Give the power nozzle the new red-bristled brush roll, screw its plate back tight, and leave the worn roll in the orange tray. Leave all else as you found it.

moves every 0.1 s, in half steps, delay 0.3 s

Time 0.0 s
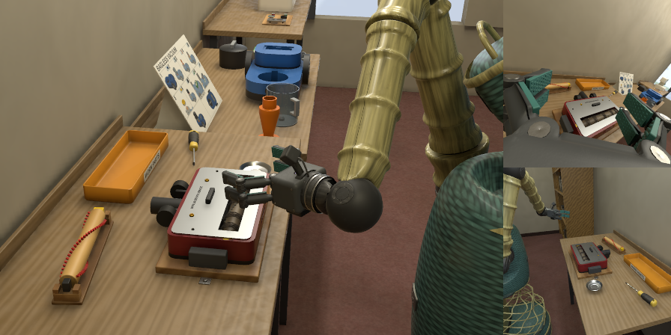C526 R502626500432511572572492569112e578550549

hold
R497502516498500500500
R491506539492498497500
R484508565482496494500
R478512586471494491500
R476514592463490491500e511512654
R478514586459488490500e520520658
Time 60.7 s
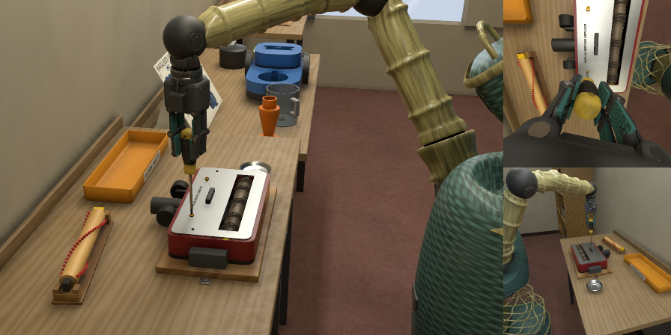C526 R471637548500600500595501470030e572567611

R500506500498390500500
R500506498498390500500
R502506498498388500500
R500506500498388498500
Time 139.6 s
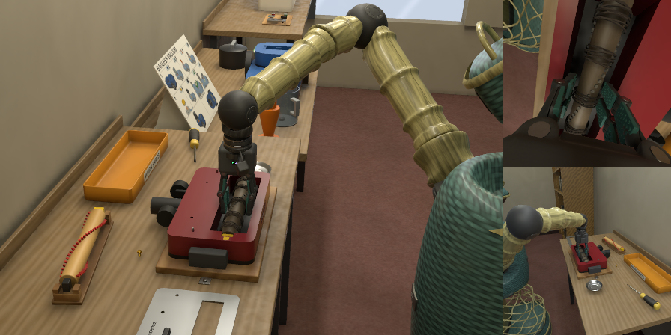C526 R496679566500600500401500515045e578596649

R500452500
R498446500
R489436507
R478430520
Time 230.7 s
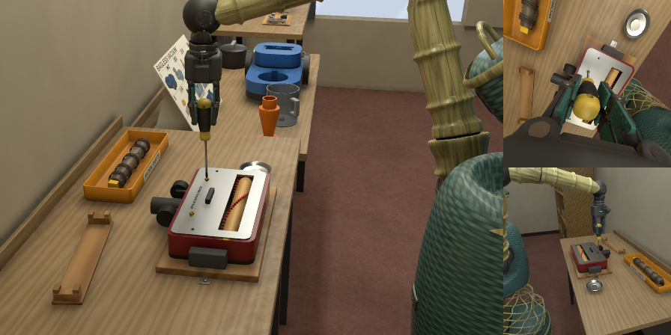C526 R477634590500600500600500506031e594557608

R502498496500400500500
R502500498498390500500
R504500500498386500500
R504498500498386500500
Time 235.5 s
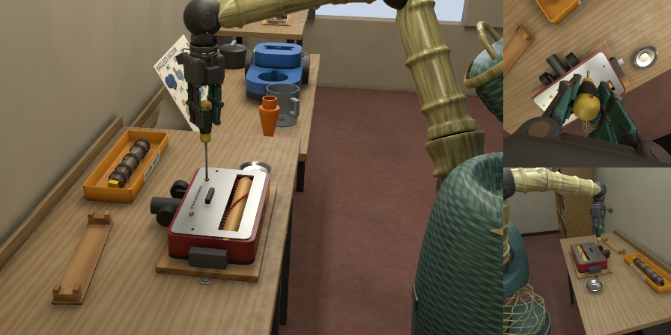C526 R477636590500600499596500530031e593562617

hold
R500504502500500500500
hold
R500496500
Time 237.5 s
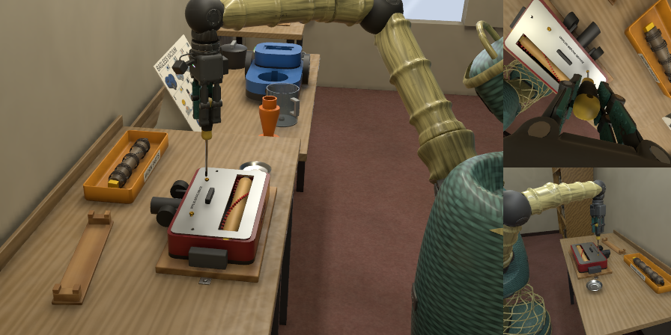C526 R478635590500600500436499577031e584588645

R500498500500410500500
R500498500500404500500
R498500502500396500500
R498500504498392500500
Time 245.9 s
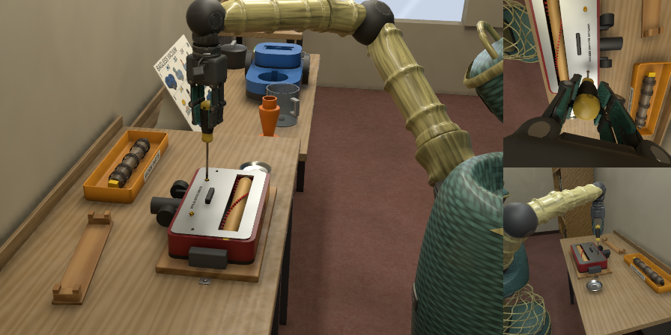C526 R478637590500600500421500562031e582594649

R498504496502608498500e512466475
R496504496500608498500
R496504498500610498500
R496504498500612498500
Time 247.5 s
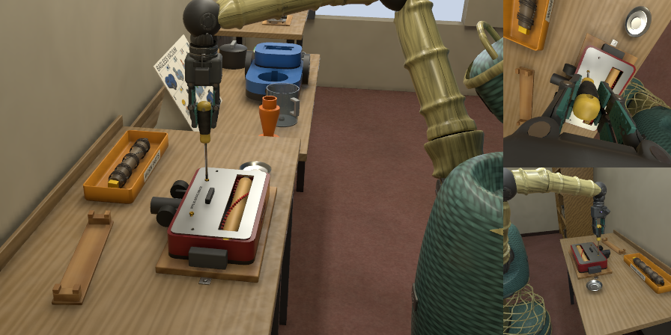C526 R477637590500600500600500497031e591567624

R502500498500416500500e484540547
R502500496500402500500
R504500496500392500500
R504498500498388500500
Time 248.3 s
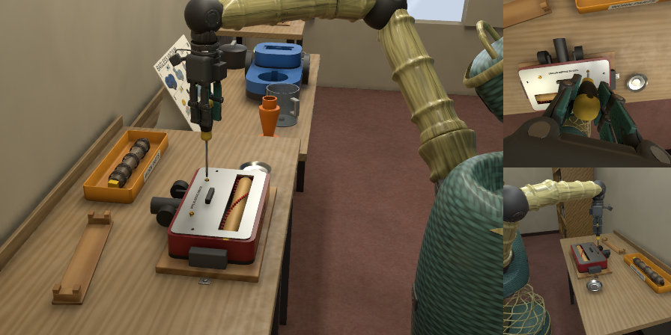C526 R478635590500600500535500594031e585584642

R502500500500408500500
R504500500500408500500e493520513
R502500500500398500500
R502498502500394500500
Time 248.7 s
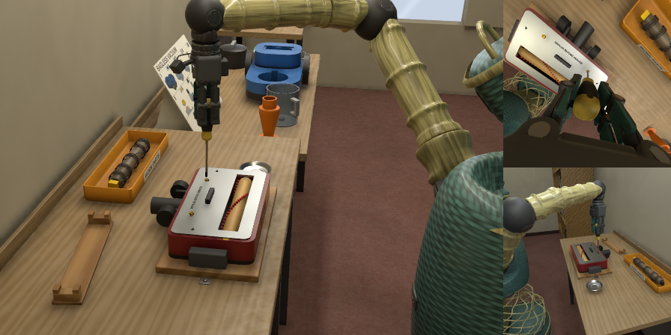C526 R478635590500600500461500592031e582592648

R500500504500392500500
R498500502498394500500
R498498500500394500500
R498498502500396500500
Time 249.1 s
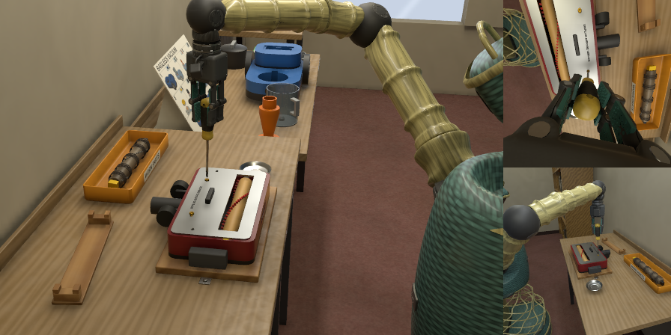C526 R478635591500600500404500528031e579598652

R498500502500396500500
R498500500500398500500
R498500500500398500500
R496500498500396500500
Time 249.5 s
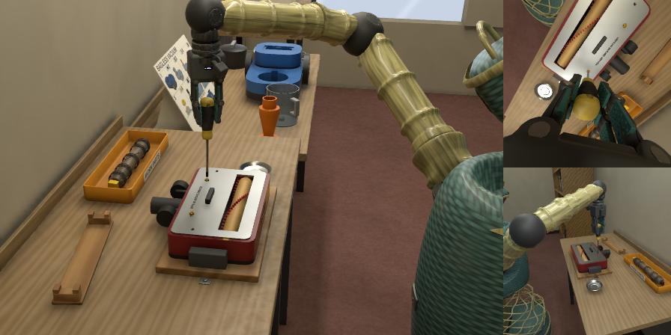C526 R478635591500600500412500452031e576604654

R496500500500396500500
R496502498500396500500
R498506498500420500500
R500510498500462500500
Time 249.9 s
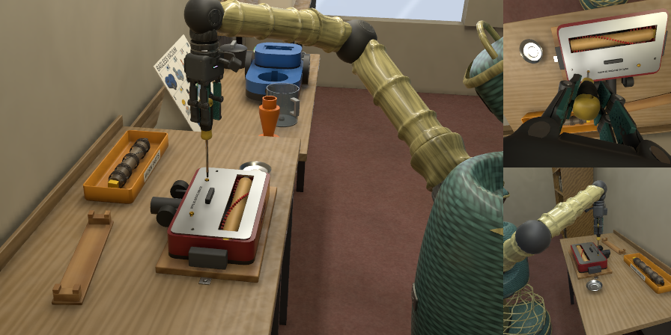C526 R477635591500600500462500407031e572610656

R500510498500504500500
R500510498500540500500
R500510498500568500500
R502510500500590500500
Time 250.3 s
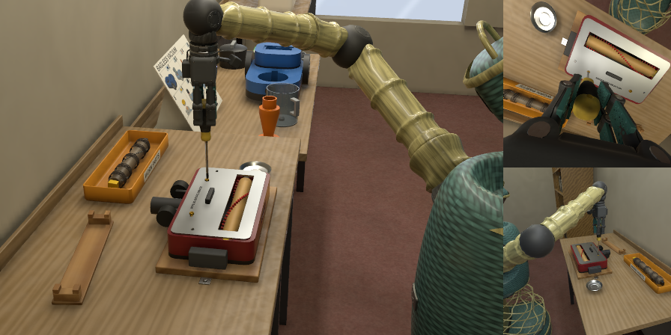C526 R477636591500600500495500400031e571612657

R502510500498602500500
R502510498498606500500
R502510498500608500500
R500510496500606500500
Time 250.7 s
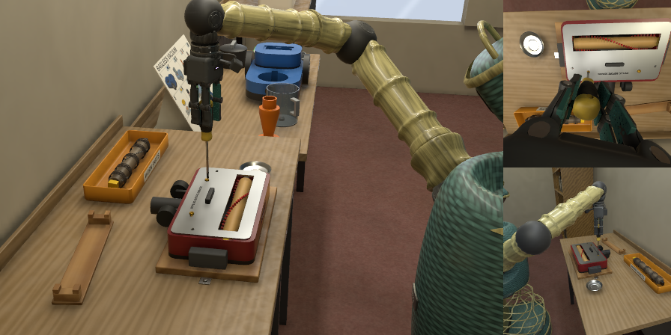C526 R478636591500600500439500421031e574608656

R500510498500604500500
R500510498500606500500
R500510496500610500500e513478489
R500510496502612500500
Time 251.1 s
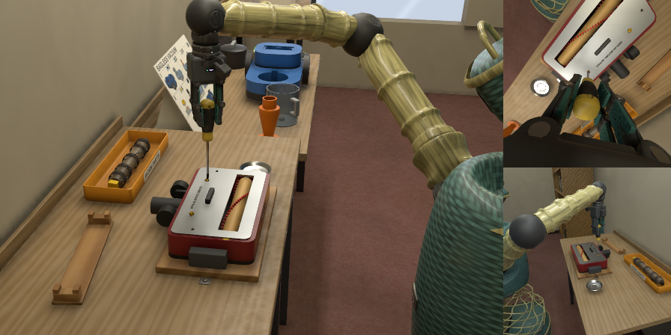C526 R478636591500600500401500487031e577602654

R498510496502610498500
R498510498502608498500
R498510498502602500500e509480489
R498510498502594500500e507486493
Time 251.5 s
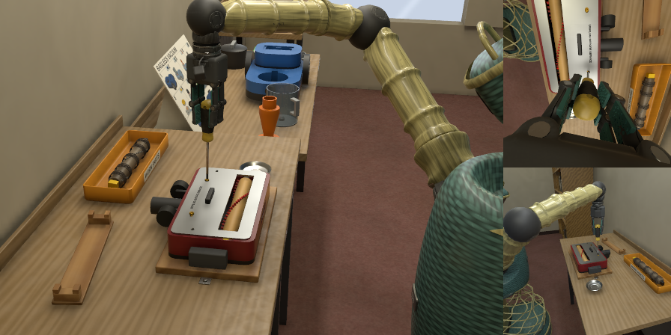C526 R478636590500600499422500563031e580596650

R498510500500596498500
R496510498502604498500
R496510498502610498500
R496510498502612498500
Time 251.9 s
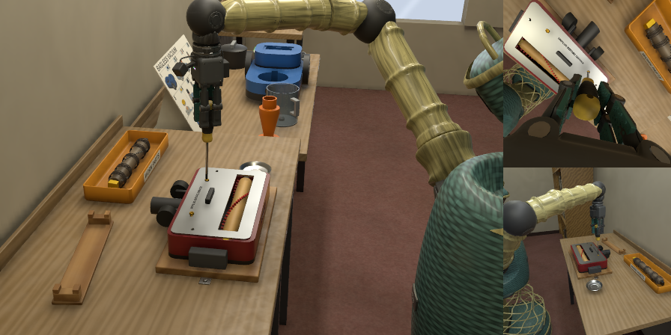C526 R478636590499600499493501600031e583591648

R496510500500614498500
R498510500500616498500
R496510500500618496500
R496512502500620496500
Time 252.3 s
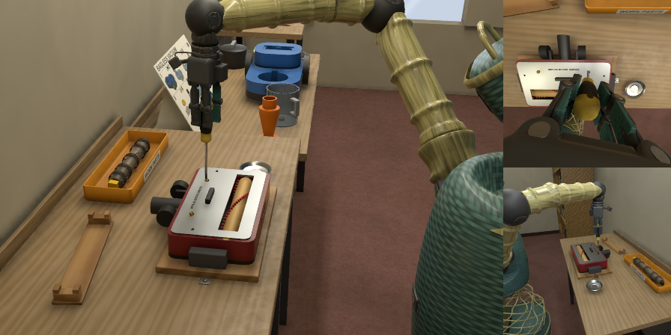C526 R477636589499600499569501572031e586582641

R498510502500610496500
R500510502500566498500
R500510502500524498500
hold
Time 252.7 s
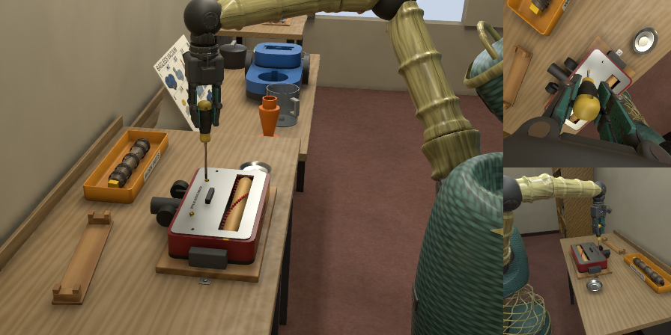C526 R477636590499600500600501507031e590571630

hold
R500508500e493510511
R500504500e492516517
R500498502e492518517
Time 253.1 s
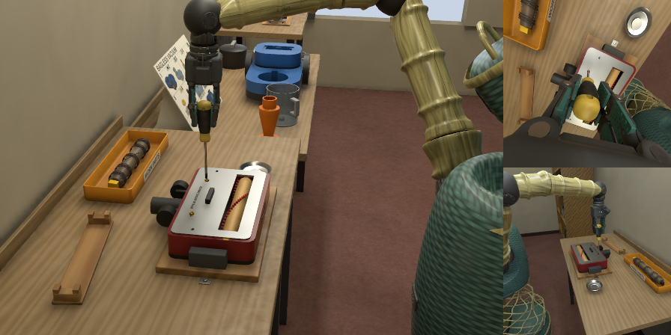C526 R477636590499600499600501497031e590570629

R502492500e494516518
R502486500e495512516
R500482498500498500500e492514517
R498488500500482500500e488528527
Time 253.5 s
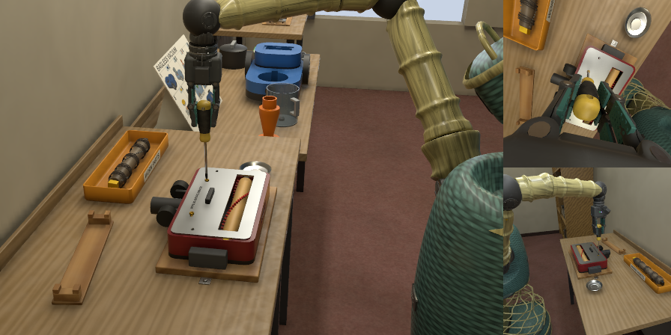C526 R477636590500600500600500497031e589574632

R498496502500462500500e485532529
R498500500500442500500
R498498500500426500500
R498500498500412500500
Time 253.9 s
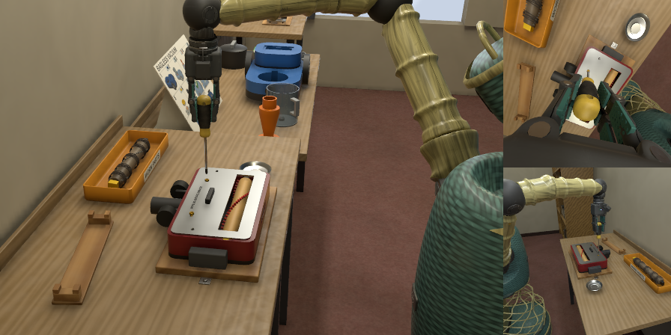C526 R476633590500600500599500511031e587579637

R498500500500402500500
R498500502500396500500
R498498500500396500500
R498498500500400500500e488526517
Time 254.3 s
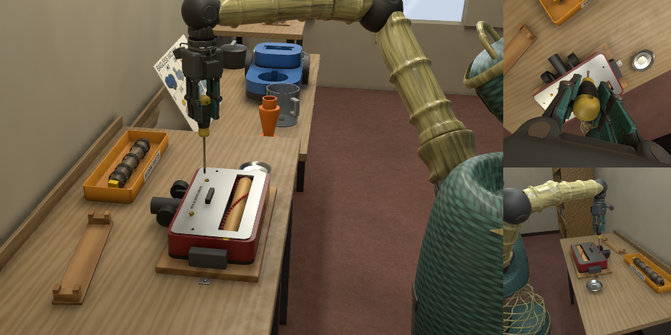C526 R476633590500600500572500569031e583586643

R498500498498406500500
R500500500498406500500
R498500500500398502500
R498498500500394502500
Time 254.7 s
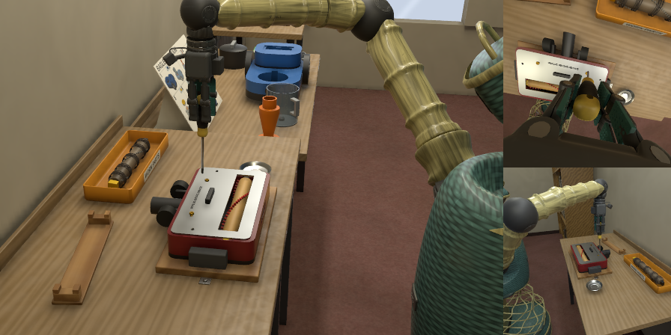C526 R475633590500600500506500600031e579592647

R498498500500394500500
R498498500500394500500
R498500500500394500500
R498498498500392500500
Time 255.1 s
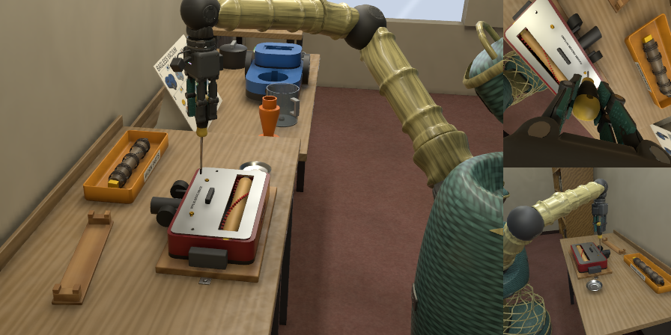C526 R475633591500600500427500568031e576599651

R498498500500392500500
R498500500500394500500
R498500500500392500500
R498500498500394500500
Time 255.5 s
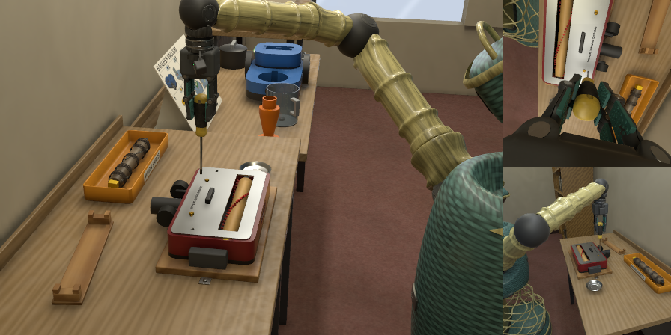C526 R474633591500600500400500494031e572605653

R498498498500396500500
R498498500500400500500e496508502
R498498500500406500500e502494498
R498498498500418502500e504490496
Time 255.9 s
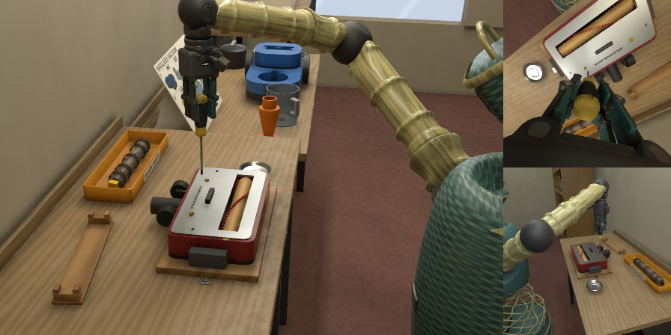C526 R474633591500600500428500431031e569610654

R498498498500432502500
R498498500500450500500
R498500500500466500500
R500500498500480500500
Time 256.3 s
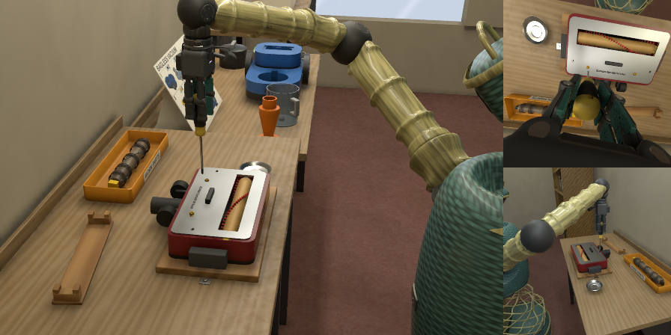C526 R473633591500600500481500402031e569609654

R500498498
hold
hold
hold
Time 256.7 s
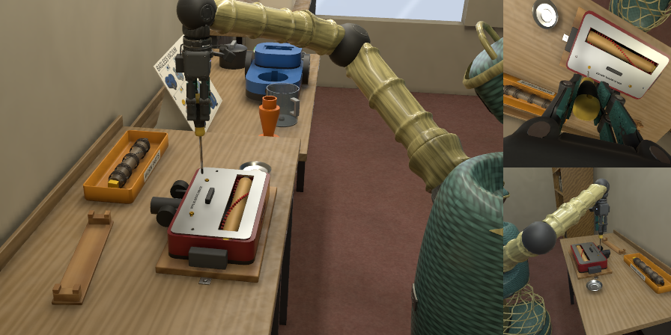C526 R473633591500600500499500400031e569610654

R510504499500500502500
R520508498
R522508498500500502500
R516506499500500502500
R508504499
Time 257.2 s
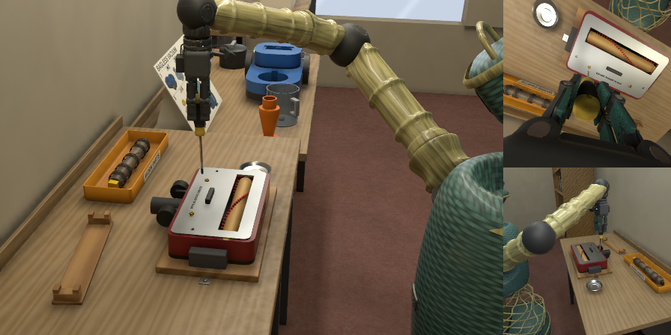C526 R475634591499600500499500400031e570611656

R502502498
R500510498
R500516498
R500512500
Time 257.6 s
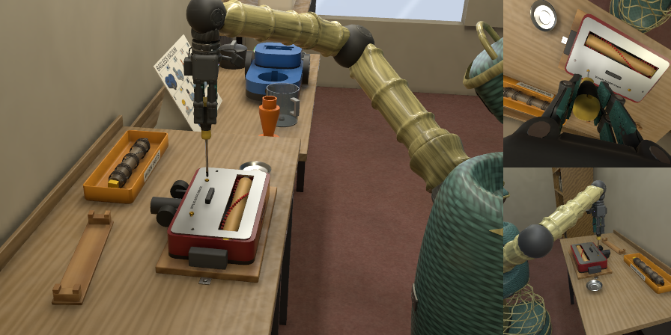C526 R477635591498600500499500400031e572612657

hold
hold
R500504500
R500506500
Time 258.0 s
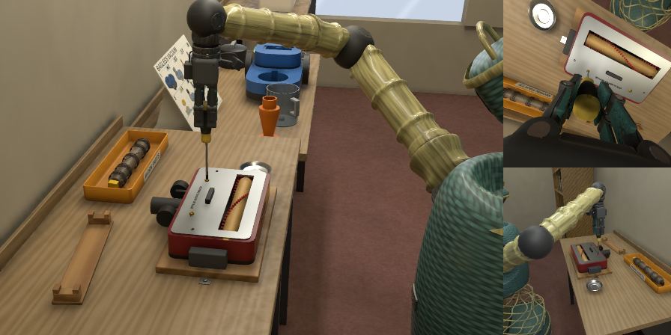C526 R477637591497600500499500400031e572613658

R500506500500500496500
R498506500501500492500
hold
R502506500500500496500
hold
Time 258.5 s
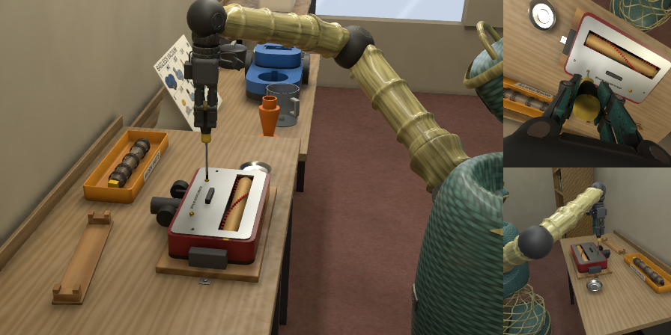C526 R477637591499600500499500400031e572613657

hold
R500506498
hold
R502506500500504498500
